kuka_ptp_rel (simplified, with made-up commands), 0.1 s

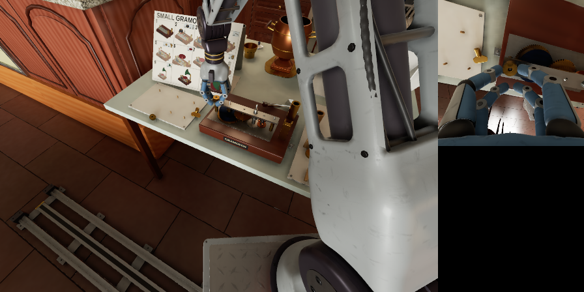R joints -17 37 95 0 49 122, 869 175 110, -1 0 -100, -26 -97 1, 24, tips 18 -21 147, 18 19 147, -18 11 147, -18 -12 147. Torso joints 339. Base. Head -3 53. Camera 310 187 554, 61 -3 -79, -4 -100 0

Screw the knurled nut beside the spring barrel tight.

GRIP(22.6)
SET_middle({middle_x 0.0, middle_y -2.3, middle_z 0.0})
SET_ring({ring_x 0.0, ring_y 2.2, ring_z 0.1})
